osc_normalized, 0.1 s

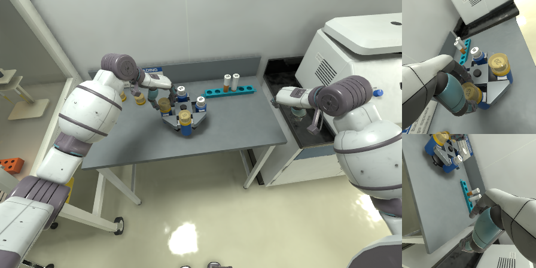R 591 -361 966, 28 -33 -90, 77 64 0, 42, tips 21 16 153, 21 100 155, 8 55 93. L 720 121 908, 2 2 -100, -54 84 1, 42, tips 21 -26 153, 34 -89 155, 9 -88 155. Base. Camera 142 -4 1500, 56 -4 -83, -6 -100 0

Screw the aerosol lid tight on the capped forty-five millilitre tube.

[0.000, 0.000, 0.000, 0.000, 0.000, 0.000, 0.30, 0.000, 0.000, 0.000, 0.000, 0.000, 0.000, 0.000, 0.000, 0.000, 0.000, 0.002, -0.001, 0.000, -0.002, -0.234, 0.53, -0.001, 0.038, 0.006, 0.003, -0.024, 0.007, 0.001, -0.022, 0.009, 0.000, 0.000, 0.000]
